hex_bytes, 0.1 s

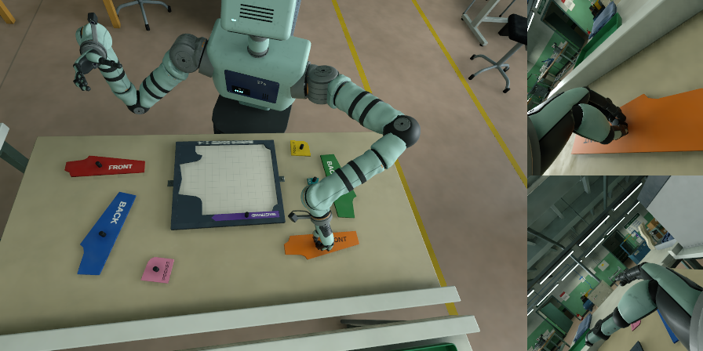R -360 526 551, 81 -10 -58, -59 -3 -81, 81, tips 13 -10 103, 18 89 104, 3 89 105. L 275 849 215, 0 100 0, -59 0 81, 6, tips 13 -31 104, 20 -48 105, 5 -50 105. Base. Camera 1692, 10 88 47, 99 -11 0

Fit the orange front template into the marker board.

8008008008008008000008008008008008008008008008008027F57F2800800800FFF800800800800800800800800800800800800
